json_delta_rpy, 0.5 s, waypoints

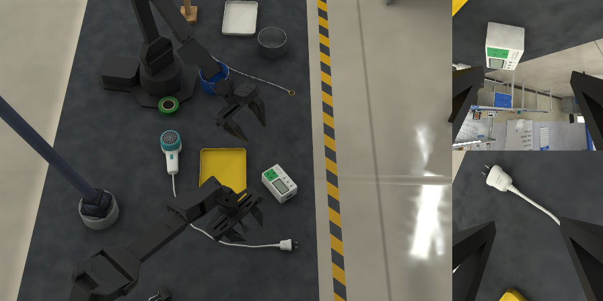R 419 -24 96, 43 4 -90, -63 -70 -33, 49. L 383 261 112, 63 -38 -68, 54 84 3, 66. Camera 516 -652 1454, -12 53 -84, 98 18 -3

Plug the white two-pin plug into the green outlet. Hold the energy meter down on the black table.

{"right": {"position": {"x": 38.4, "y": 1.7, "z": -10.5}, "rotation": {"roll": -19.5, "pitch": -2.9, "yaw": 37.1}, "grip": 0.68}, "left": {"position": {"x": 19.4, "y": -31.3, "z": -36.5}, "rotation": {"roll": -6.3, "pitch": -3.2, "yaw": -8.5}}}
